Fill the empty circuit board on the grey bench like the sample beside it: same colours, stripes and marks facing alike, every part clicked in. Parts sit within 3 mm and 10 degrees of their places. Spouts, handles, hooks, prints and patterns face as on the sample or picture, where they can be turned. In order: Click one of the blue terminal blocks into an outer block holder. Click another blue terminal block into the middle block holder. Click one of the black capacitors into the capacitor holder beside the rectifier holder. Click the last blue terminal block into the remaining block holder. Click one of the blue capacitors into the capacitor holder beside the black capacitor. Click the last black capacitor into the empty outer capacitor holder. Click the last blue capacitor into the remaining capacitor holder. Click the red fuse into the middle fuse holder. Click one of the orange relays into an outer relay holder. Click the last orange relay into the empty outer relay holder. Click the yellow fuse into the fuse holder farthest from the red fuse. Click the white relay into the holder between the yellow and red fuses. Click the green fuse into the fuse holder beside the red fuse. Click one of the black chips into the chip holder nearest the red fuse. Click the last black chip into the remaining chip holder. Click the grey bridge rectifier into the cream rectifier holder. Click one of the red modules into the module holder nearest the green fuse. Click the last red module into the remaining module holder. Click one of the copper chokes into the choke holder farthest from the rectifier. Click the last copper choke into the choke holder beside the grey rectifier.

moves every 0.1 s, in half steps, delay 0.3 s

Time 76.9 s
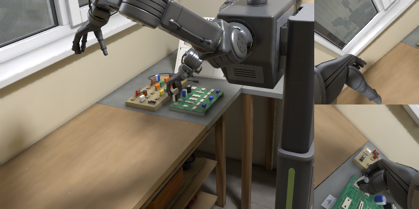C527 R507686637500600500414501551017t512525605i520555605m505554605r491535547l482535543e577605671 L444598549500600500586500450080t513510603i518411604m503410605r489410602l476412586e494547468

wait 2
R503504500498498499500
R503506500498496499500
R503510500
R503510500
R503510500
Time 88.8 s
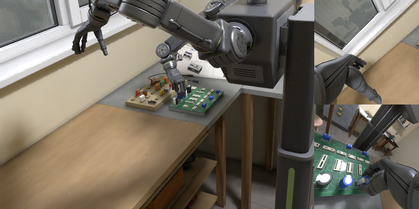C527 R513687646499600501547501412017t513523604i520553605m505553605r492534548l482534544e561603665 L444598549500600500586500450080t513510603i518411604m503410605r489410602l476412586e494547468

hold
hold
hold
R502512501t501514496i499493498m500494497r499501500
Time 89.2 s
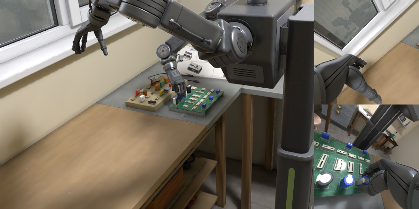C527 R513688647499600502546502411017t513523604i520553605m505553605r492535547l482535543e561603665 L444598549500600500586500450080t513510603i518411604m503410605r489410602l476412586e494547468

R504520501t502523492i498489497m500490496l500500501
R504526501t503529488i498486495m499487494
R504528501
R502524501
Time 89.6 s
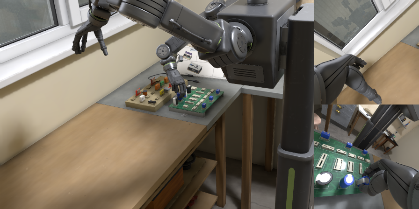C527 R513689646499600502546502411017t513523604i520552605m505552605r492536547l482535543e561604665 L444598549500600500586500450080t513510603i518411604m503410605r489410602l476412586e494547468

Ri497486495m500487494l500500499
R500512500
R502502501
R502500501
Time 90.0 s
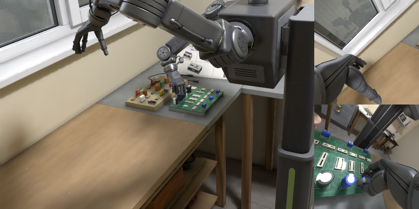C527 R513690647499600502545502411015t513524604i521551605m504552604r491536547l481535543e561605664 L444598549500600500586500450080t513510603i518411604m503410605r489410602l476412586e494547468

R503500500
hold
hold
hold
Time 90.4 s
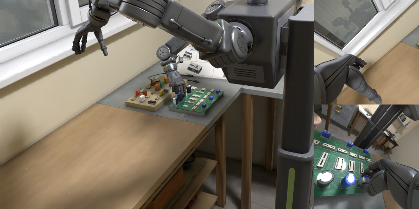C527 R513690647499600502546502411015t513525604i521552605m504552605r491536547l481535543e561605664 L444599549500600500586500450080t513510603i518411604m503410605r489410602l476412586e494547468

R501502498
R503498500
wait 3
R501500498t503523491i497487495m501488494
Rt501510497i499495498m501495498
R501502498t500499500i500501500m499500500
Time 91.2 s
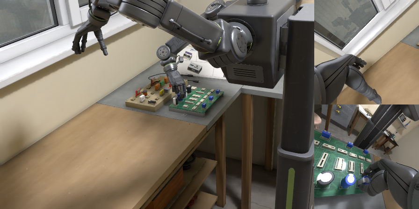C527 R513690647499600502546502411015t513524604i521552605m504552605r491536547l481535543e561605665 L444598549500600500586500450080t513510603i518411604m503410605r489410602l476412586e494547468

Rm499501500
Rt500499500i500502500m499502500
Rt500499500i500502500m500503500
Rt500496500i500505500m500505500
Rt500493500i500508500m501507500r500500503l500500501
Rt500495500i499506500l501498504
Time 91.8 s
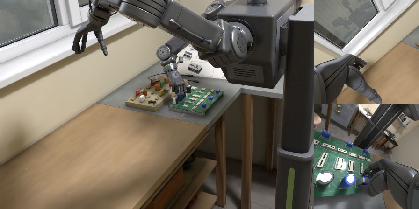C527 R513690647499600502546502411020t513522604i521554605m503554605r491536547l481535543e561605664 L444598549500600500586500450080t513510603i518411604m503410605r489410602l476412586e494547468

Rt500498500m501504500r500499503l501499503
Rm501502500r500498505l501499505
R502490501l500500503
R502478501r500500503
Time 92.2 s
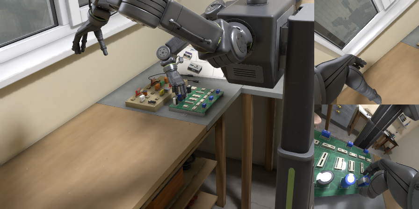C527 R513690647499600502546502411032t513516604i520562605m504561605r491536550l482534545e561605664 L444598549500600500586500450080t513510603i518411604m503410605r489410602l476412586e494547468

R502454501500502500500r500500502l500500501
R502432501500506500500
R499434512500526500500
R495450521498550499500l501500501e532474520
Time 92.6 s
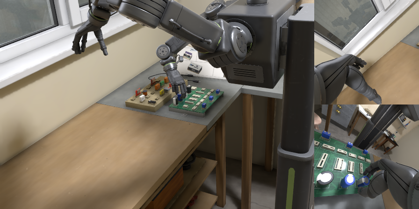C527 R513688647499600502546502411033t513516604i520562605m505562605r491534554l482534548e562604665 L444598549500600500586500450080t513510603i518411604m503410605r489410602l476412586e494547468

R493472531497568498500e538488519
R492488536496574499500e543496518
R494498530497562500500l500499501e534502514
R498506520497544500500
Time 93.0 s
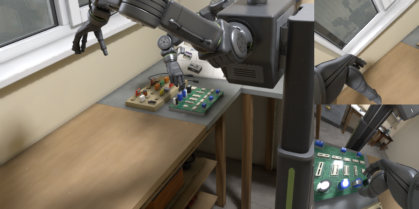C527 R512679649499600502531502405033t513516604i520562605m505562605r491534555l482533549e566599668 L444598549500600500586500450080t513510603i518411604m503410605r489410602l476412586e494547468

R500508510500524500500
R500506503500512500500
hold
hold
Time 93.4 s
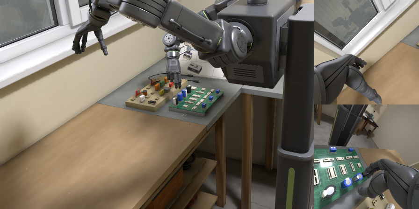C527 R511679653500600500499500400033t513516604i520562605m505562605r491534555l482533550e572599670 L444598549500600500586500450080t513510603i518411604m503410605r489410602l476412586e494547468

hold
R503498500i500501500
Rt500495501i499507501m500494497
Rt500486502i497516502m499480484
Rt500478500i495522499m499477471
Rt500479498i495519497m500483466
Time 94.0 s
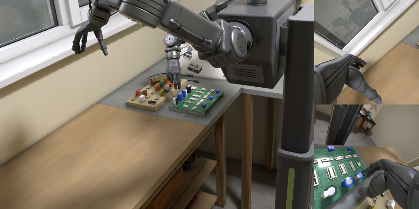C527 R511679653500600500496500400033t513516604i520562605m505562605r491534555l482532550e573599670 L444598549500600500586500450080t513510603i518411604m503410605r489410602l476412586e494547468

Rt500486498i496510497m501494477
Rm501499488
Rm501499494
Rm500499496
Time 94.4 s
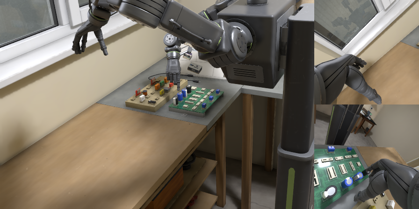C527 R511679653500600500496500400051t513497605i515583606m504538577r491534555l482532550e573599670 L444598549500600500586500450080t513510603i518411604m503410605r489410602l476412586e494547468

R502500501500504500500t500508501i499496501
R500500507502514501500t500514501i500490501
R497500515504534501500t500515501i500489501
R493500527507560497500t500512500i500488500
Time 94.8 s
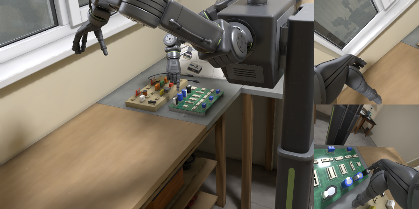C527 R511679654500600500496500400060t513490603i513588604m505537563r491534555l482532550e573599670 L444598549500600500586500450080t513510603i518411604m503410605r489410602l476412586e494547468

R489500536510584497500t500512500i500488500e540484513
R488502545510600497500t500513500i500488500e540476513
R487502550508610496500t500512500i500488500e545478512
R486500551507614497500t500509500i500488500e539478510
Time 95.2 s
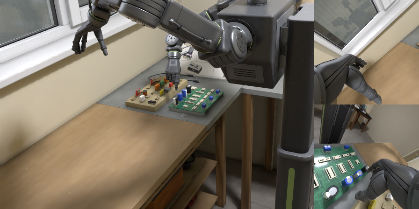C527 R510680656501600502481502402038t513505605i513576605m505537562r491534555l482532550e576599671 L444598549500600500586500450080t513510603i518411604m503410605r489410602l476412586e494547468

R488500552504616498500t500500499i500496500e533484508
R488500552502616501500t501508498i501489498m500500499r500500499l500500499e530484506
R486500551499614504500t500502500i500496500m501500500r501500500e519482504
R488502548500608507500m500500501e513488502
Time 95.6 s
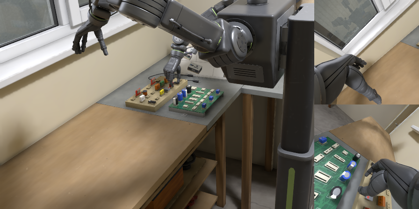C527 R508680663506600505431508428017t513519605i513561606m505536562r491534555l482532550e582595673 L444598549500600500586500450080t513510603i518411604m503410605r489410602l476412586e494547468

R486500544499604509500t499500500i499500500m500500501e513506502 Le499504502
R487500542500602510500t500512497i501487496m500500498r500500499l501501499e519528501
R486500544502602514500t500501500i499500500m500501500r499500500l501500501e520542499
R489502541505586513500t500503499i500497499m500500499l501500500
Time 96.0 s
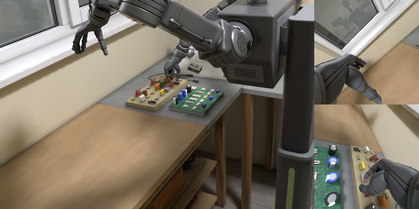C527 R507681672508600502402508483010t513523604i513554605m506536562r492534555l482532550e586593674 L444598549500600500586500450080t513510603i518411604m503410605r489410602l476412586e494547468

R492504533506564512500t500495502i499507502m500500501l500500501
R495506521504540508500
hold
Rt500499500
